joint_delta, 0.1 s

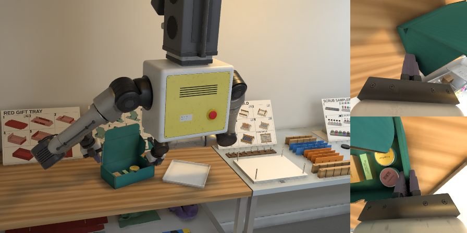R joints 28 24 -76 97 6 -68 65, 423 -43 59, 49 11 -87, 21 -98 0, 9. L joints 20 48 -45 104 67 -65 19, 428 236 141, 7 -45 -89, -28 -87 41, 0. Torso joints 747. Base. Camera -1192 662 985, 83 -43 -34, -44 -90 5

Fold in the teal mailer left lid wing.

R500498501500499498503497 L460488507555374548618501 B500500500
